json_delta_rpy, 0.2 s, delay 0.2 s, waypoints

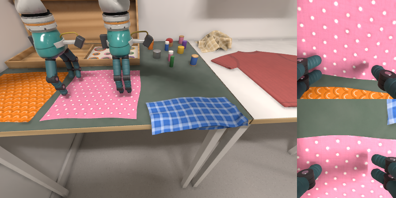R 535 48 39, 1 -1 -100, -100 -1 -1, 71, tips 0 -45 146, 12 44 147, -12 44 147. L 539 224 37, 0 1 -100, -100 -1 0, 72, tips 0 45 145, 12 -44 147, -12 -44 146. Base. Head -3 42. Camera 191 -4 264, 74 -4 -67, -5 -100 0

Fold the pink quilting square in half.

{"right": {"position": {"x": 0.1, "y": -0.1, "z": -15.8}, "thumb": {"thumb_x": 0.0, "thumb_y": -0.8, "thumb_z": -0.1}, "index": {"index_x": 0.0, "index_y": 0.4, "index_z": 0.0}, "middle": {"middle_x": 0.0, "middle_y": 0.4, "middle_z": 0.0}}, "left": {"position": {"x": -0.2, "y": 0.1, "z": -15.6}, "rotation": {"roll": 0.1, "pitch": 0.2, "yaw": 0.2}, "thumb": {"thumb_x": 0.0, "thumb_y": 0.5, "thumb_z": -0.1}, "index": {"index_x": 0.0, "index_y": -0.5, "index_z": 0.0}, "middle": {"middle_x": 0.0, "middle_y": -0.4, "middle_z": 0.0}}, "base": {"forward": 0.4, "left": 0.0, "turn_left": 0.0}}
